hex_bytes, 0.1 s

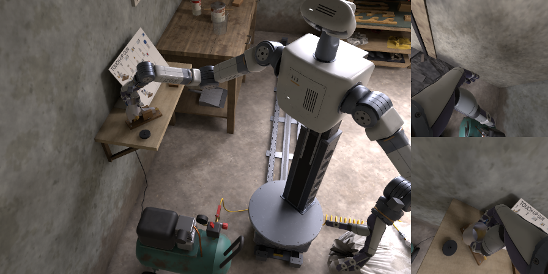R -380 1009 1141, 0 100 -1, -91 0 42, 30, tips 12 16 124, 16 76 125, 6 45 63, -10 43 56, -22 42 51. L 327 864 372, -88 47 10, -15 -46 87, 96, tips 15 12 123, 21 -106 124, 4 -106 125, -13 -107 122, -28 -104 102. Base. Camera 1215, -3 74 67, 100 3 0

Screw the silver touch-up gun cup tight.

800800800800800800D8E800800800800800800800800800800800800800800800800800800800800800000800800800800800800800800800800800800800800800800800800
